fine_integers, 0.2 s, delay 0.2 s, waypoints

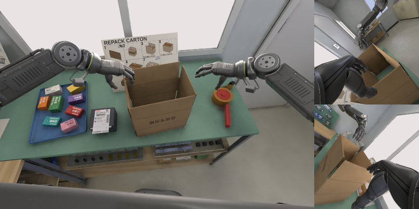R 559 -172 1102, 12 36 -92, 30 87 39, 81, tips 12 -11 103, 18 89 104, 4 90 105, -11 90 102, -23 85 87. L 490 155 1139, 6 -19 -98, -30 93 -20, 50, tips 12 -8 104, 18 -71 105, 4 -70 105, -10 -71 103, -23 -73 92. Base. Head 4 56. Camera 125 4 1568, 55 4 -83, 7 -100 0
55913,-17178,110232,5042,29780,5973,8060,1240,-1114,10298,1787,8946,10410,353,8959,10549,-1086,9037,10246,-2269,8513,8720,49042,15490,113924,-4751,30545,-3073,4974,1247,-819,10411,1779,-7069,10524,377,-7037,10525,-1016,-7130,10260,-2304,-7285,9167,0,0,0,671,9828

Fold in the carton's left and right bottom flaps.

55846,-16180,108232,4915,29799,5947,8060,1258,-1044,10329,1778,8941,10433,358,8951,10538,-1077,8986,10215,-2328,8728,8615,49042,15490,110924,-4591,30596,-3017,5007,1225,-784,10395,1775,-7078,10498,380,-7053,10527,-1012,-7083,10247,-2287,-7262,9162,-7,21,-7,668,9829
